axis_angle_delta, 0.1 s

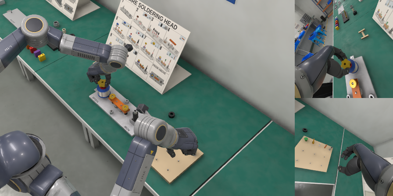R 481 -393 191, 0 1 -100, 97 -25 0, 29, tips 15 24 125, 24 69 125, 6 69 125, -10 40 66, -21 39 59. L 546 105 88, 0 0 -100, 21 -98 0, 30, tips 15 -24 124, 24 -69 126, 6 -69 125, -10 -40 58, -21 -40 53. Base. Camera 10 -756 1097, 45 49 -74, 73 -68 0

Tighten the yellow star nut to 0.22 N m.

right position: 0.0 0.0 0.0; gripper: 3.0; thumb: 0.0 0.0 0.0; index: 0.0 0.0 0.0; middle: 0.0 0.0 0.0; ring: 0.0 0.1 -0.1; little: 0.0 0.0 0.0
left position: 0.0 -0.1 0.0; rotation: -0.51 -0.42 -0.75 0.5; gripper: 1.5; thumb: 0.1 -1.6 -0.4; index: -0.1 1.0 -0.2; middle: 0.0 0.7 -0.2; ring: 0.0 -0.1 -0.1; little: 0.0 -0.1 -0.2
base: 0.0 0.0 0.0
